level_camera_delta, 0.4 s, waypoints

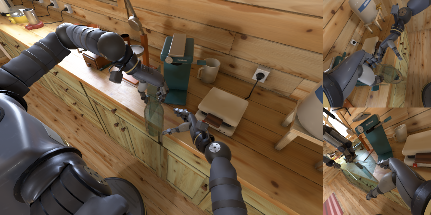R 35 498 369, -83 42 37, 40 0 92, 96, tips 15 -12 123, 21 106 124, 4 106 125, -13 107 122, -28 104 102. L -31 403 396, 0 100 0, -100 0 -6, 35, tips 15 -20 124, 22 -71 126, 4 -69 125, -12 -64 122, -28 -65 109. Camera 630, 0 75 66, 100 0 0

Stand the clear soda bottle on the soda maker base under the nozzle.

R446503524500499500500t500500500i500500500r500500500 L500499500500500500485t503482496i498513497m500504499r500500500l500500500
